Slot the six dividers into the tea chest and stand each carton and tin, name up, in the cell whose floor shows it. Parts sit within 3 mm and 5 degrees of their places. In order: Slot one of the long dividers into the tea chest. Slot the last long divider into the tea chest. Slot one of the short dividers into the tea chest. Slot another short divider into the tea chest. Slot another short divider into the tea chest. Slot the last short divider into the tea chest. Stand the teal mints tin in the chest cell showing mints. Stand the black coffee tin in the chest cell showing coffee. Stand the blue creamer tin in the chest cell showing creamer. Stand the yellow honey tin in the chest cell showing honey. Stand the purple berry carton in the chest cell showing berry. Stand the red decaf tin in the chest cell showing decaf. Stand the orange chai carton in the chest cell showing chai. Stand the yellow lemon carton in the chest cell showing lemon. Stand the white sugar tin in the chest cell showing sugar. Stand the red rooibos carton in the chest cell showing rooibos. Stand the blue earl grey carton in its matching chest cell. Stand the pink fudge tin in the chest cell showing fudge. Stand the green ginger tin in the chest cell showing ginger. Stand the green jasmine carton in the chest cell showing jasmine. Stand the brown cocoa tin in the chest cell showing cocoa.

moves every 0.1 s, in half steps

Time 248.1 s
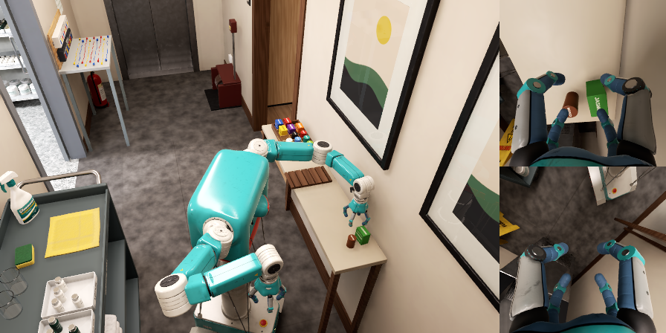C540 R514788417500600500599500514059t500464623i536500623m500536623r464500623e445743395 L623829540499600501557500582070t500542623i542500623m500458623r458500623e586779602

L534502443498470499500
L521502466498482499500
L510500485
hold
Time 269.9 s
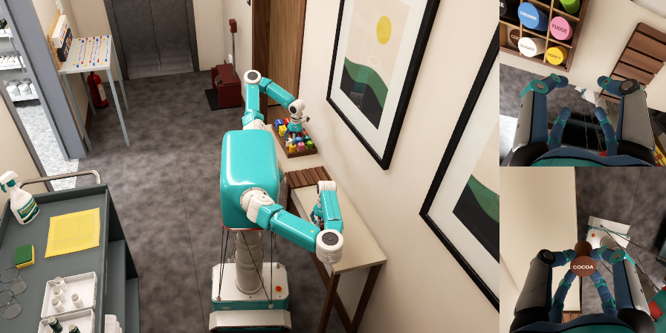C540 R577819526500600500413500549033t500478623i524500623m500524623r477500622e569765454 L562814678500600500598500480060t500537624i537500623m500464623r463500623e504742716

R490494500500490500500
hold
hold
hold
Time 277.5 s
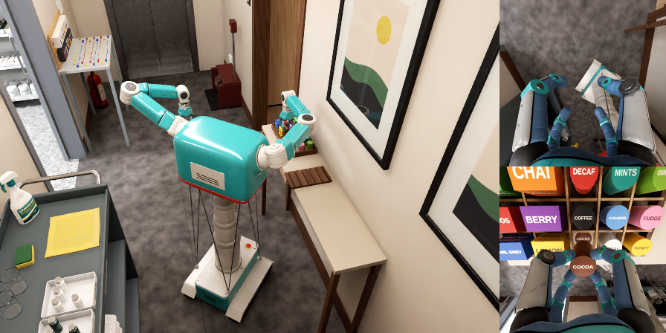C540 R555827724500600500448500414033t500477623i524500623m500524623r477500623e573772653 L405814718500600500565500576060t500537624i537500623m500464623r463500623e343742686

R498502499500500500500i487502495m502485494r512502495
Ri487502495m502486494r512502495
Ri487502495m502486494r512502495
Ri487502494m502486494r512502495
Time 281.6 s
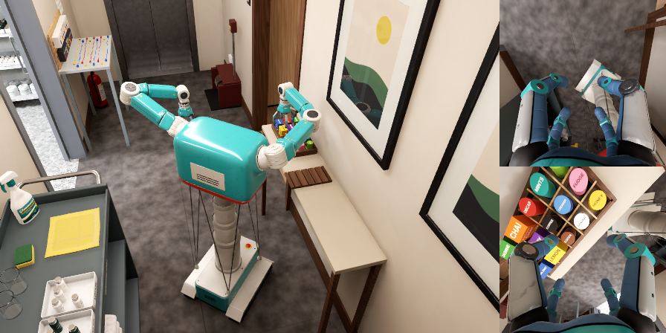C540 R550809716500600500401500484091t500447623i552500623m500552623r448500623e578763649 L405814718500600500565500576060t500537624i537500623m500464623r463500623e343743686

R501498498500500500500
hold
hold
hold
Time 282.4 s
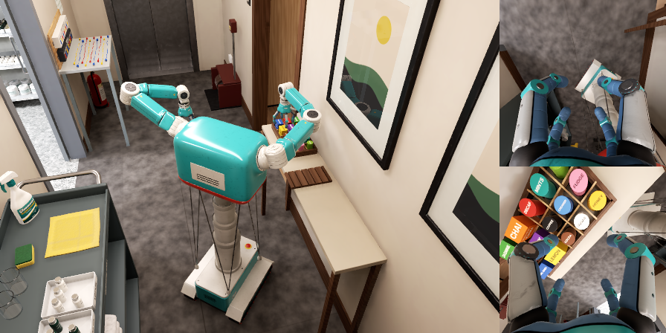C540 R550809716500600500401500484091t500447623i552500623m500552623r448500623e578763649 L405814718500600500565500576060t500537624i537500623m500464623r463500623e343743686

hold
hold
hold
hold
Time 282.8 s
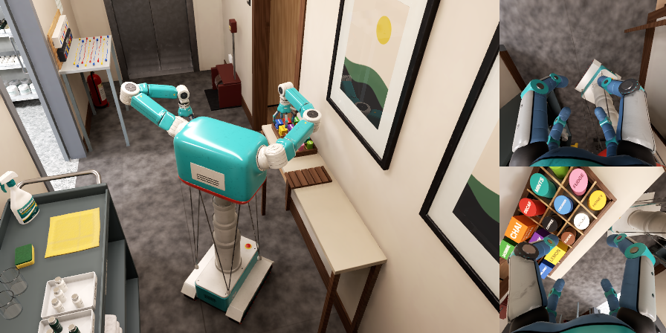C540 R550809716500600500401500484091t500447623i552500623m500552623r448500623e578763649 L405814718500600500565500576060t500537624i537500623m500464623r463500623e343743686

hold
hold
hold
hold
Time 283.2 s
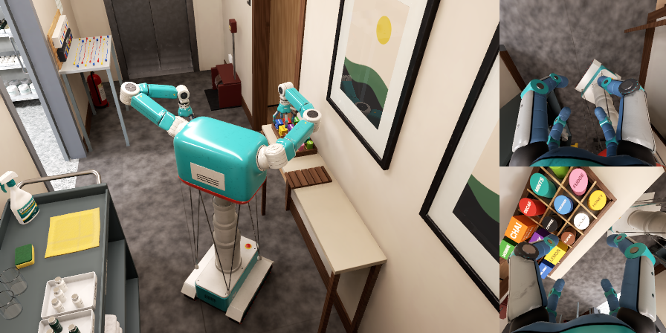C540 R550809716500600500401500484091t500447623i552500623m500552623r448500623e578763649 L405814718500600500565500576060t500537624i537500623m500464623r463500623e343743686

done
